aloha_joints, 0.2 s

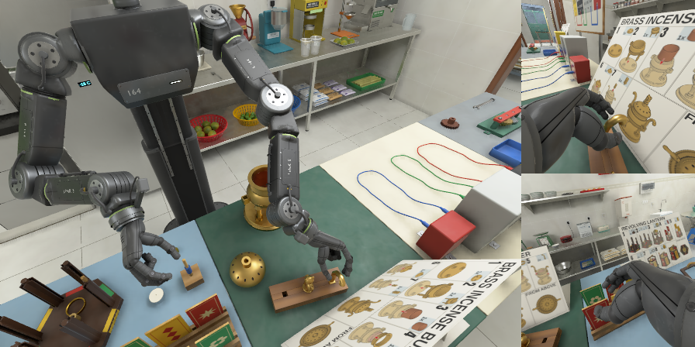R joints 21 33 -36 113 2 -61 106, 573 -128 231, 49 59 -64, 77 -64 0, 31, tips 13 18 104, 20 61 105, 5 61 105, -8 34 56, -18 32 50. L joints 62 14 -94 43 16 -56 158, 718 209 100, 65 -16 -74, -23 -97 0, 31, tips 13 -17 104, 20 -61 105, 5 -61 105, -8 -34 55, -18 -33 50. Torso joints 850. Base. Camera 873 -68 705, -64 33 -69, 49 87 -4
[1.079, 0.249, -1.647, 0.746, 0.273, -0.984, 2.761, 0.39, 0.013, -0.017, 0.104, 0.020, -0.061, 0.105, 0.005, -0.061, 0.105, -0.008, -0.034, 0.055, -0.018, -0.033, 0.050, 0.366, 0.570, -0.629, 1.977, 0.039, -1.066, 1.857, 0.38, 0.013, 0.018, 0.104, 0.020, 0.061, 0.105, 0.005, 0.061, 0.105, -0.008, 0.034, 0.056, -0.018, 0.032, 0.050, 0.850, 0.000, 0.000, 0.000]

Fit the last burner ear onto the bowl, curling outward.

[1.078, 0.246, -1.646, 0.741, 0.272, -0.982, 2.760, 0.39, 0.013, -0.017, 0.104, 0.020, -0.061, 0.105, 0.005, -0.061, 0.105, -0.008, -0.034, 0.055, -0.018, -0.033, 0.050, 0.366, 0.570, -0.629, 1.977, 0.039, -1.065, 1.857, 0.38, 0.013, 0.018, 0.104, 0.020, 0.061, 0.105, 0.005, 0.062, 0.105, -0.008, 0.034, 0.055, -0.018, 0.032, 0.050, 0.850, 0.000, 0.000, 0.000]
